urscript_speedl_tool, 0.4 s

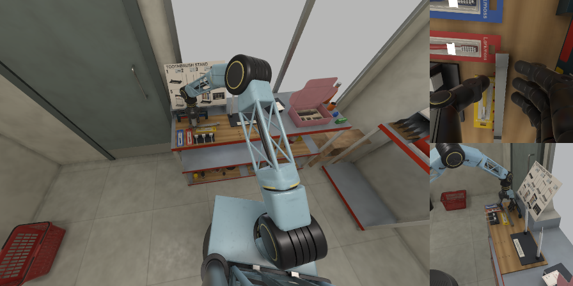R -151 794 727, 0 100 -1, -17 1 99, 36, tips 0 -31 176, 30 29 178, 0 28 178, -30 29 178. Base. Camera 843, 0 82 57, 100 0 0

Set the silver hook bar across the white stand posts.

speedl(in_tool([-0.058, -0.002, 0.025, 0.00, 0.00, 0.00]), a=5)
rq_move(196)
set_thumb([0.000, -0.010, 0.004])
set_index([0.000, 0.006, 0.002])
set_middle([0.000, 0.006, 0.002])
set_ring([0.000, 0.006, 0.002])
set_base([0.000, 0.000, 0.000])
